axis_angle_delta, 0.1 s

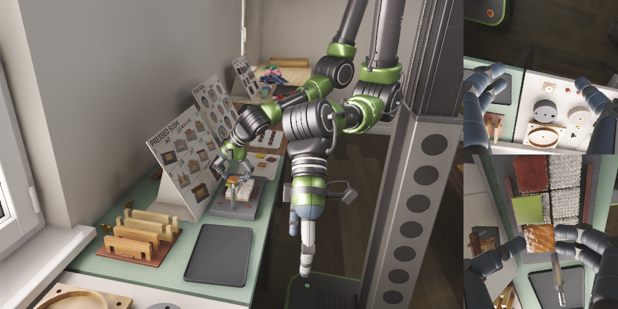R 446 81 874, 0 -1 -100, -100 2 0, 32, tips 0 -26 129, 12 24 130, -12 24 130. L 196 542 1011, 0 0 -100, -16 99 0, 92, tips 0 55 145, 12 -54 147, -12 -54 146. Base. Camera 198 1061 1428, 23 -88 -41, -97 -25 0

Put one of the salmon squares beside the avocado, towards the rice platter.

right position: 0.1 1.2 -1.6; rotation: 0.26 -0.02 0.96 2.2; gripper: 1.8; thumb: 0.0 0.5 -0.2; index: 0.0 -0.3 -0.2; middle: 0.0 -0.3 -0.2
left position: 0.0 0.0 0.0; gripper: 9.2; thumb: 0.0 0.0 0.0; index: 0.0 0.0 0.0; middle: 0.0 0.0 0.0
